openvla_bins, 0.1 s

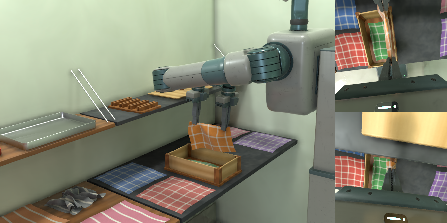R 138 51 1997, -5 94 32, 64 -22 73, 2. L 268 77 1888, -4 94 33, 64 -22 73, 7. Base. Camera 816, -4 -96 -27

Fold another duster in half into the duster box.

128 131 128 132 126 133 8 127 131 128 132 127 131 10 128 128 128
